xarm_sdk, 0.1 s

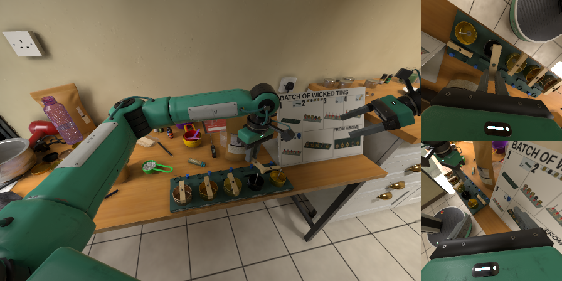R 697 -265 233, 3 77 -64, 100 -4 0, 100. L 564 17 128, 0 0 -100, -76 65 0, 15. Base. Head 18 38. Camera 138 25 517, 75 24 -62, 31 -95 0
right.set_servo_cartesian([697.0, -264.7, 232.8, -179.6, -50.3, 87.3])
right.set_gripper_position(773)
left.set_servo_cartesian([563.6, 17.3, 128.0, 179.8, -0.1, -130.4])
left.set_gripper_position(114)
base.move(0.0, 0.0, 0.0)
head.move(17.9, 37.9)

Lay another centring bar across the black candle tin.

right.set_servo_cartesian([696.9, -264.5, 232.9, -179.6, -50.3, 87.3])
left.set_servo_cartesian([560.8, 15.1, 128.1, 179.7, -0.1, -139.6])
left.set_gripper_position(0)
head.move(17.8, 38.0)
